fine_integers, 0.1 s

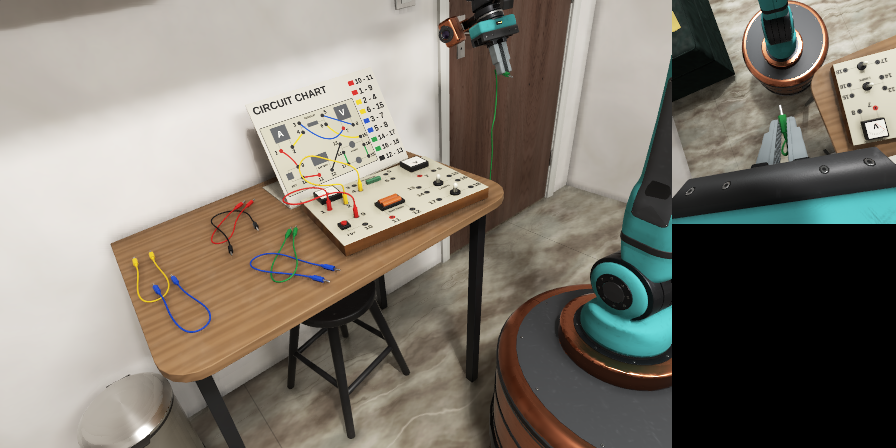R 503 88 1016, -41 -11 -91, -25 97 0, 10. Base. Camera -513 671 1298, 85 -8 -52, -18 -97 -15
50296,8833,101645,3456,-26834,830,1010,0,0,0

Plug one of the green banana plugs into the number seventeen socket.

48943,10634,100841,3129,-27504,869,0,-4,0,-1
